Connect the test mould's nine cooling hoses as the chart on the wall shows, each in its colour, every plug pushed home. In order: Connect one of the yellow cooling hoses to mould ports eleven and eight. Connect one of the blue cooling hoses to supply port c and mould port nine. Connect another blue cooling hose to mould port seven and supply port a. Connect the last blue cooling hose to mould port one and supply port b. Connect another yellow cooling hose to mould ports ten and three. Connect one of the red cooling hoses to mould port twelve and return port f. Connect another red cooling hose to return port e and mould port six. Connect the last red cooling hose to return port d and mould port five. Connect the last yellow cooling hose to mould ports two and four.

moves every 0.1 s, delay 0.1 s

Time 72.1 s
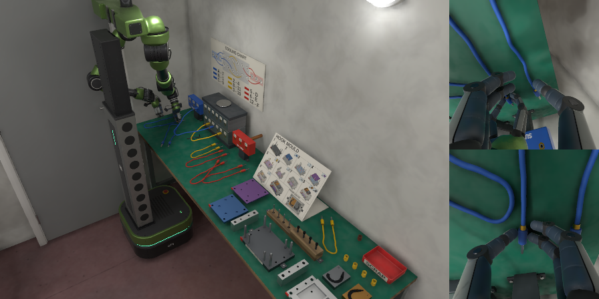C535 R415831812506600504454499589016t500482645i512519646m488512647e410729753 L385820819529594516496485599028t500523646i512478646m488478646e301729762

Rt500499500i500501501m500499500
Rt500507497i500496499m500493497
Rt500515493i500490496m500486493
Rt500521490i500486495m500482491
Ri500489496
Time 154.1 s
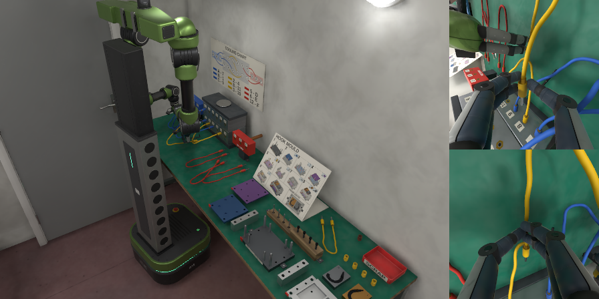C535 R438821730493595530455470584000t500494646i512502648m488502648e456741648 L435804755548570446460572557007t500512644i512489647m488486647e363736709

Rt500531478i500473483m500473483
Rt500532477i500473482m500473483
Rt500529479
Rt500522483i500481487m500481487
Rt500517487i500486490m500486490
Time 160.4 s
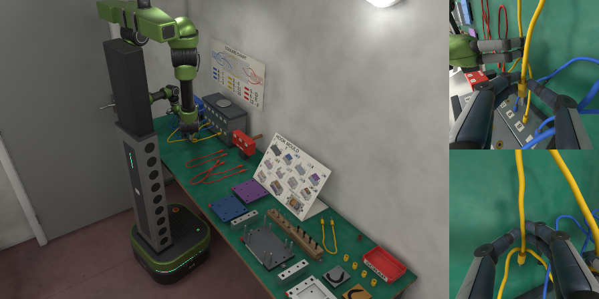C535 R438819732468592522450463579004t500487647i512508648m488508648e455741650 L435804755548570446460572557007t500512644i512489647m488486647e363736709

Rt500534478i500474484m500473485
Rt500537474i500471482m500469482
hold
Rt500536476i500474484m500470483
Rt500535476
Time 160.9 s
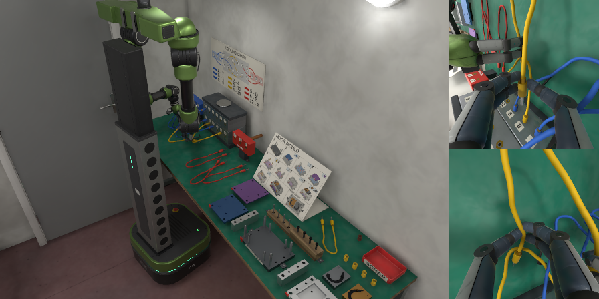C535 R438819732468592522450463579000t500490645i512505646m488508647e455741650 L435804755548570446460572557007t500512644i512489647m488486647e363736709

hold
hold
R500493499504501496500
R500486499507503491500
R499478498511504486500
R499473498513505482500 L499497499
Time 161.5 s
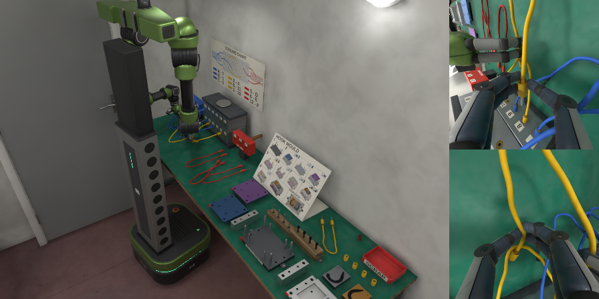C535 R438817732472592526450463578000t500490645i512505646m488508647e455741648 L435804755548570446460572557007t500512644i512489647m488486647e363736709

R499471497515505481500 L499489500
R499471494515506481500 L498478500500501500500
R501476484513505484500 L499470496
R503483472510503488500 L501468489499502499500
R505492462507501492500 L504477477
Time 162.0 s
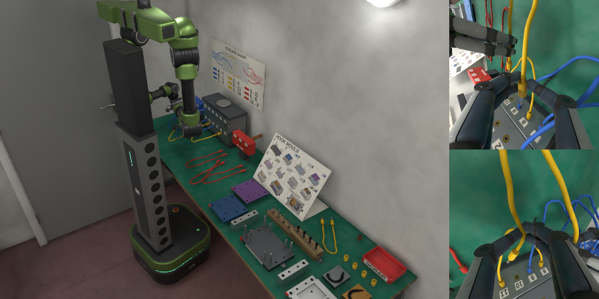C535 R439806730497590544446461575000t500490645i512505646m488507647e459740639 L435798755548570446460572557007t500512644i512489647m488486647e363736708

R506498456504499496500 L507489467498501498500
R506503453 L509500460497501498500
R506505454500498499500 L509506457
R505511458499498498500 L509511459497501498500
R505517465497499497500 L509516463496501498500
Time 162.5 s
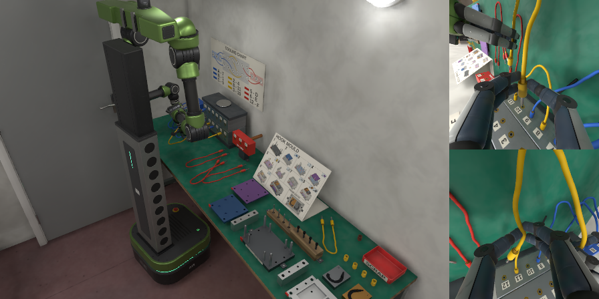C535 R441806714501588548444461573000t500490645i512505646m488507647e467737625 L438795742548567444462574556007t500512644i512489647m488486647e355734707

R503525474495499495500 L507522471495501497500
R502529483494500494500 L506527479494501496500
R501532490493500492500 L505531486494501496500
R501533493493500492500 L504532491494501496500
R501534495492500492500 L504533493494501496500
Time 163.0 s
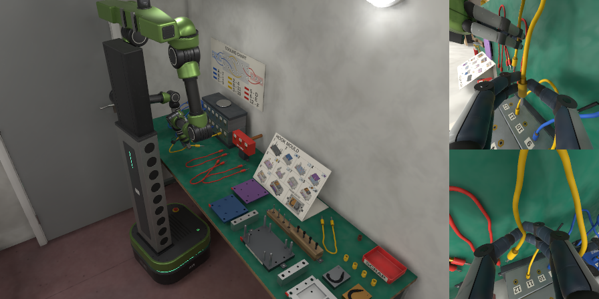C535 R442816705507590542441470575000t500490645i512505646m488507647e471736623 L441804732550562439466579552007t500512644i512489647m488486647e350733710

R501533495493500492500 L503533494494501496500
R500531496493501492500 L503531495495502496500
R500527496494501493500t500534477i500475485 L502527495496502497500
R500518497t500525485i500484491m500480490 L502518497
R500510498t500504496i500503498m500499497
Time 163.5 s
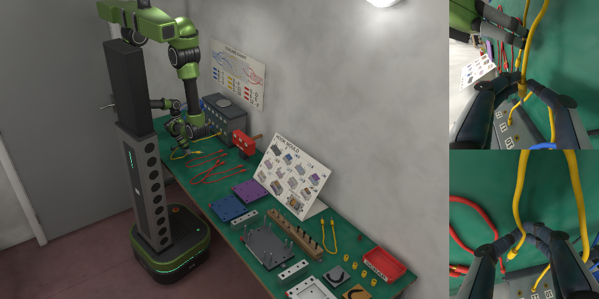C535 R443828703517593534439483577000t500490645i512505646m488507647e467738632 L442816730551555434471584546007t500512644i512489647m488486647e355735712

Rt500489500i500516501m500513500 L500504499
Rt500486500i500517501m500515500
Rt500485502i500516502m500515501
Rt500494500i500507500m500507500
Rt500499500i500501500m500502500
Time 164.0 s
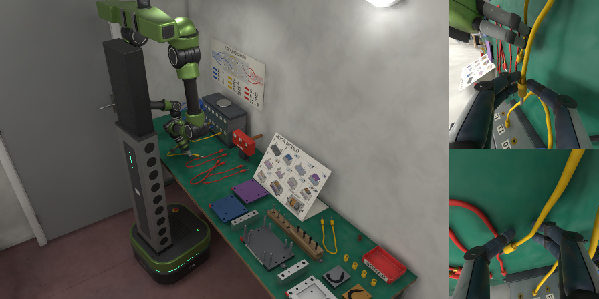C535 R443830703518593533439484577029t500477645i512523647m488522647e466739634 L442818730551554433471584546007t500512644i512489647m488486647e356736713

Rm500499500
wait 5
R500500500
hold
hold
R502493502
R506485505499500499500
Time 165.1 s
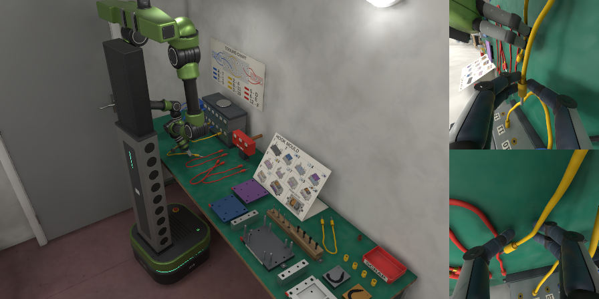C535 R443830703518593533439484577029t500477645i512522647m488522646e466739634 L442818730551554433471584546007t500512644i512489647m488486647e356735713

R512480509496501500500
R518480512493503501500
R523486516488505502500
R526493519485506503500 L500500501
R525498518484506503500
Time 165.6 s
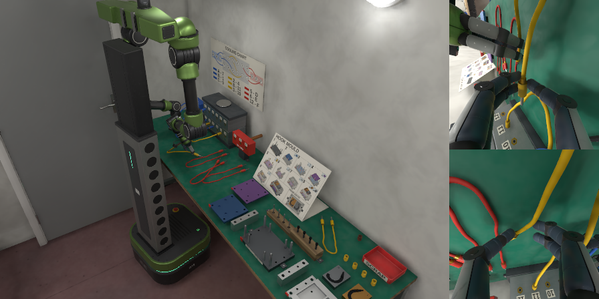C535 R447824706517595527440488580029t500476645i512522647m488522646e463739633 L442818730551554433471584546007t500512644i512489647m488486647e356735713

R522500515486506503500
R515500510
R508500505
hold
hold
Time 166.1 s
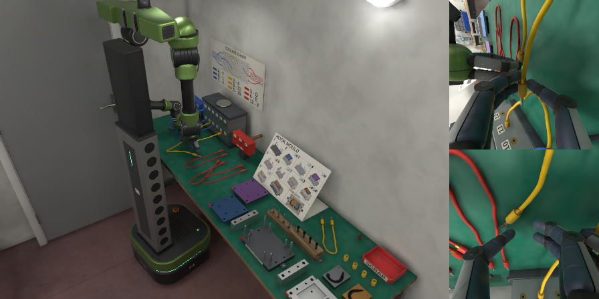C535 R455824712515598510446500584028t500477645i512522647m488522646e457740642 L442818730551554433471584546007t500512644i512489647m488486647e356736713

hold
hold
hold
hold
hold
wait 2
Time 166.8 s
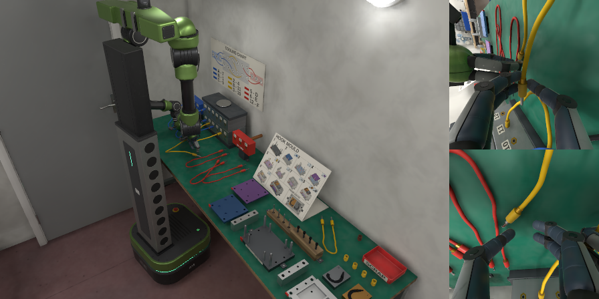C535 R455824711515598510446500584028t500477645i512522647m488522646e457740642 L442818730551554433471584546007t500512644i512489647m488486647e356736713

hold
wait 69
R500499498501505502500 L499499499501498501500
R499497495502510505500 L499499499502497502500
R499496492504517509500 L499499499503496502500
R498494489506523512500 L500499499503496502500
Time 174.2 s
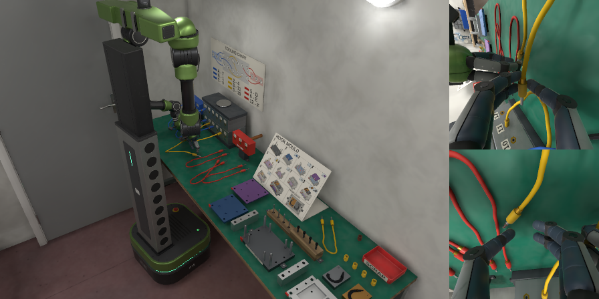C535 R455823711513599510451498587028t500477645i512522647m488522646e457740642 L442818730552555435470583546007t500512644i512489647m488486647e356735713

R497494487507528514500
R497493486508531515500
R497493486508532516500
R497492486508532516500
R497492486508531515500
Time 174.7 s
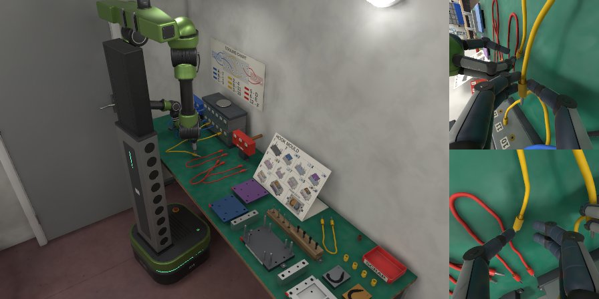C535 R454821706500599517487483598028t500477645i512522647m488522646e457739633 L442818730553558438467582547007t500512644i512489647m488486647e354735713

R497493487507529514500
R497495489506523512500
R498496492505518509500
hold
hold
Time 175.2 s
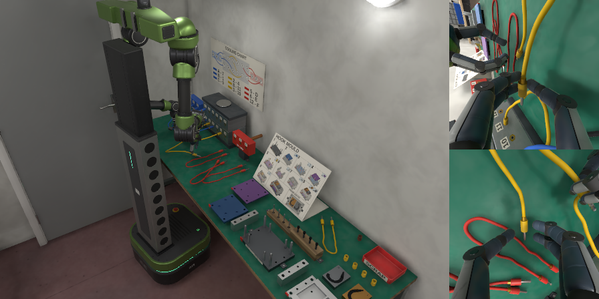C535 R453819702491596527523476594028t500477645i512522647m488522646e452737623 L442818730553558438467582547007t500512644i512489647m488486647e354735713

hold
hold
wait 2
R500509501500500503500
R499517504501499504500
R499524506501499505500
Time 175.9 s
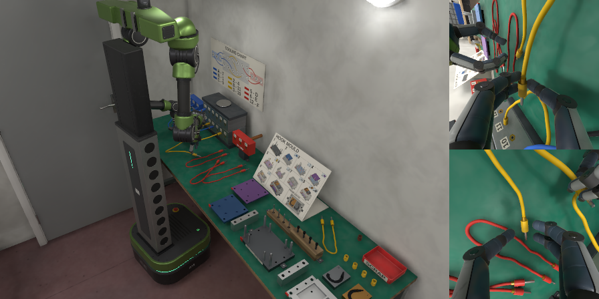C535 R453819702490596528526476593028t500477645i512522647m488522646e451736621 L442818730553558438467582547007t500512644i512489647m488486647e354735713

R498526507
R498522507
R498518505
hold
hold
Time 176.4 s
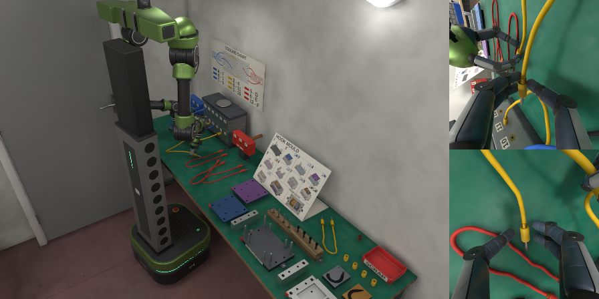C535 R452828705486595528526476593028t500477645i512522647m488522646e451738627 L442818730553558438467582547007t500512644i512489647m488486647e354735713

R499502500
Rt500503500i500496500m500496500
Rt500504500i500495500m500495500
Rt500504500i500495500
Rt500504500i500495500m500495500
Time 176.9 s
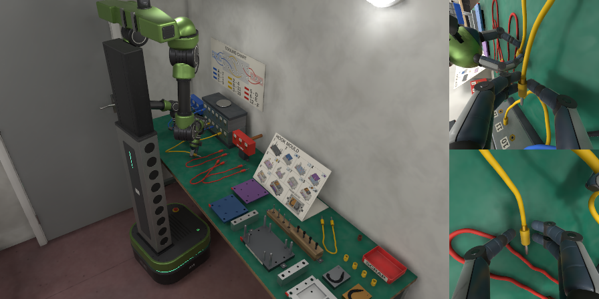C535 R452829705486595528526476593024t500479645i512519647m488519646e452738627 L442818730553558438467582547007t500512644i512489647m488486647e354735713

Rt500504500i500495500m500495500
Rt500504500i500495500m500495500
Rt500504500i500495500m500495500
Rt500499500i500495500m500500499
Rt500499500i500495500
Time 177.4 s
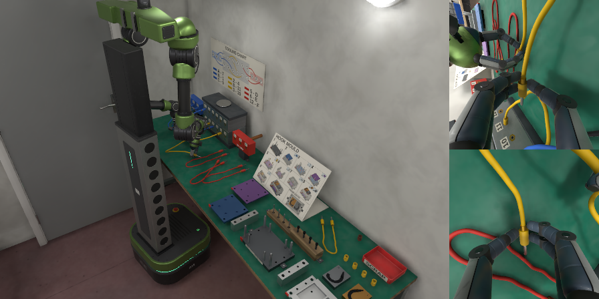C535 R452829705486595528526476593012t500484645i512512647m488514647e452738627 L442818730553558438467582547007t500512644i512489647m488486647e354735713

Rt500504499i500497499m500496499
Rt500514495i500493496m500490497
Rt500521490i500487493m500484494
Rt500522489i500484492m500482492
hold
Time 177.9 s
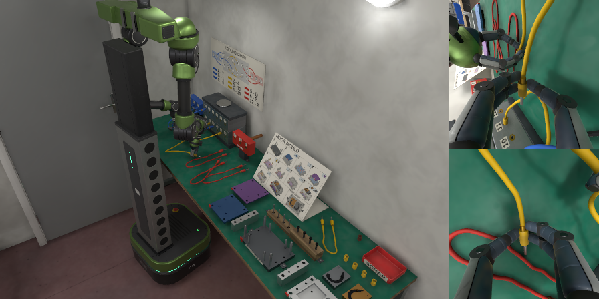C535 R452829705486595528526476593009t500485645i512510646m488513646e452738627 L442818730553558438467582547007t500512644i512489647m488486647e354735713

hold
hold
R501491502500499500500 L499495502502500501500
R502481505499498500500 L498490504503500503500
R505466510498494498500 L497484507505501504500
R507454515497489496500 L496479510507501505500
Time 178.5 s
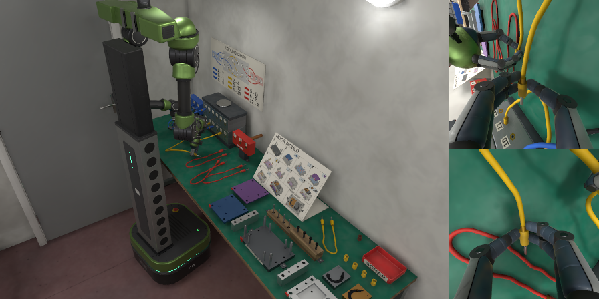C535 R452827705485595528526476594008t500486644i512510646m488513646e452738627 L442817731552559438466581549007t500512644i512489647m488486647e353735713

R510445519502483493500 L495475514509501506500
R512442524507478490500 L494471518510501507500
R517451534510474487500 L493470522511502508500
R521463545509471486500 L492469524512502508500
R526478556506470485500 L491469526513502508500
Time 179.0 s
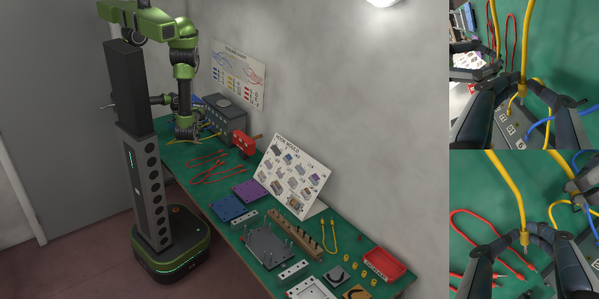C535 R455810712487595528507473596008t500486644i512510646m488513646e453738629 L441809735547568444462573556007t500512644i512489647m488486647e351734712

R529490562501470485500 L492469526513501508500
R530500564494470485500 L492471526512501508500
R529508563488472484500 L492473524511501508500
R523523552481476485500 L493477520510501507500
R517534539477482485500 L494480517508501506500
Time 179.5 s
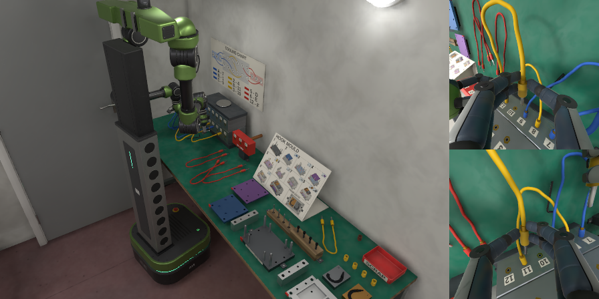C535 R465804733494596528465472589008t500486644i512510646m488513646e455741651 L437798745539581455456559568007t500512644i512489647m488486647e351734712

R514532526481489489500 L495485512506501504500
R514521517488494493500 L496488509505501503500
R511510509495497496500
hold
hold
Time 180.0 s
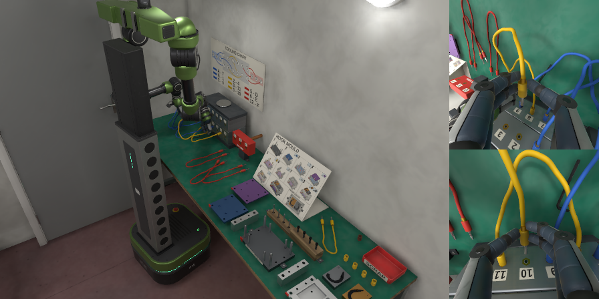C535 R473814746505600504445500583008t500486644i512510646m488513646e456737675 L435791752533587463453549574007t500511644i512489647m488486647e352734713

hold
L500499499
hold
R501499500
R503499501500500501500
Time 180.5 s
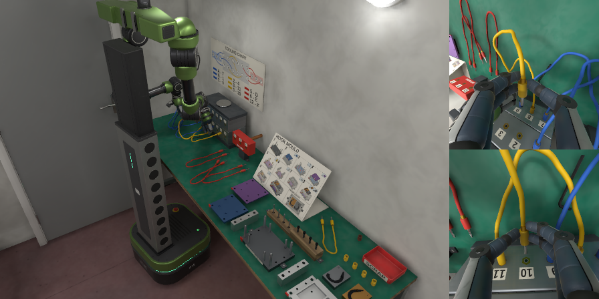C535 R474815747506600504444500583008t500486644i512510646m488513646e456737676 L435791752532588464453548574007t500511644i512489647m488486647e352734713

R507498503499501502500
R509498505499502503500
R510498506
R510498506499501502500
R509499505
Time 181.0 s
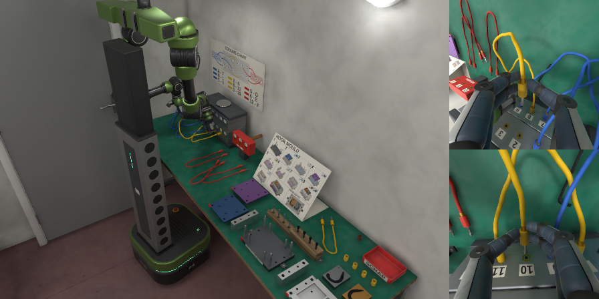C535 R476814748504600503446500584008t500486644i512510646m488513646e458736678 L435791752532588464453548574007t500511644i512489647m488486647e352734713

R508499504
R507499503
R505499502
hold
hold
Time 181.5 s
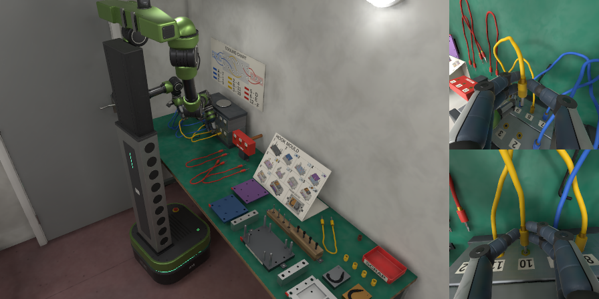C535 R479814750503600502446500584008t500486644i512510646m488513646e459735681 L435791752532588464453548574007t500511644i512488647m488486647e352734713

hold
R500500499
hold
R500500499t500523488i500482491m500480491
R503500501t500530482i500475487m500473487
R507500503500501500500t500531481i500474486m500472486
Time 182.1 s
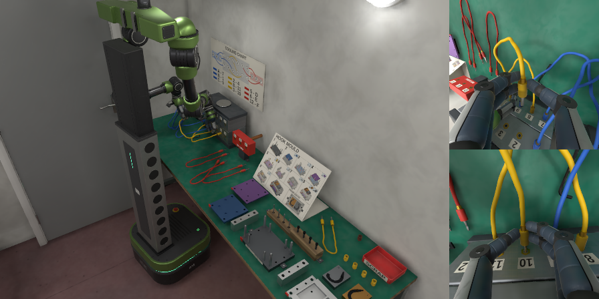C535 R479814750503600502446500584008t500486644i512510646m488513646e459735681 L435791752532588464453548574007t500511644i512488647m488486647e352734713

R511500505t500531481
R514500507
R515499508501500498500
R514500508502500496500
R514499508
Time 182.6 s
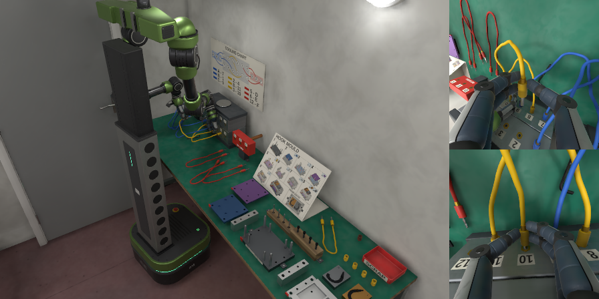C535 R482815752503600502446500584008t500487644i512510646m488513646e460734684 L435791752532587464453548574007t500511644i512488647m488486647e352734713

R515499509
R513499507
hold
R509499505
hold
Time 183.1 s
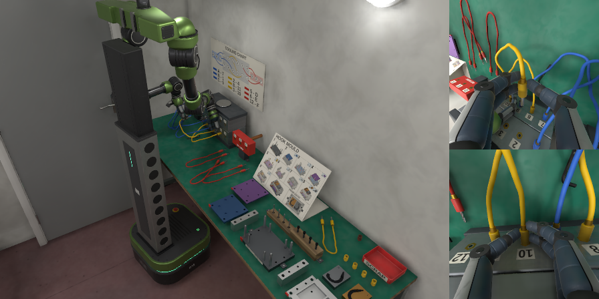C535 R484815753505600503446501584008t500487644i512510646m488513646e460733685 L435791752532587464453548574007t500511644i512488647m488486647e352734713

hold
hold
R506499503
R503499501
R500500499
R497500497
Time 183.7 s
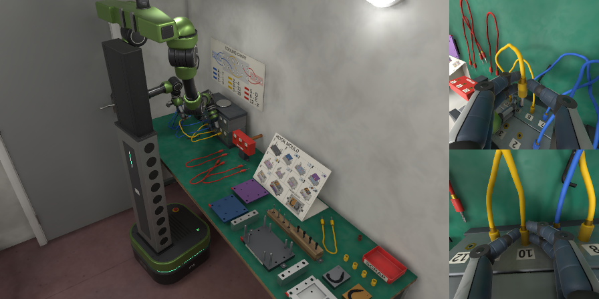C535 R484815753506600503446500584008t500487644i512510646m488513646e460734685 L435791752533587464453548574007t500511644i512488647m488486647e352734713

hold
hold
hold
hold
hold
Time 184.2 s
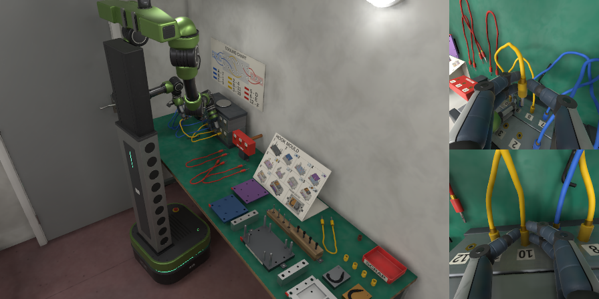C535 R484815753506600504446500584008t500487644i512510646m488513646e460734683 L435791752532588464453548574007t500511644i512488647m488486647e352734713

Rt500525486i500480489m500478489
Rt500508496i500495496m500493496
Rt500493501i500509500m500506500
Rt500490502i500512501m500509500
Rt500489502i500512501m500509500
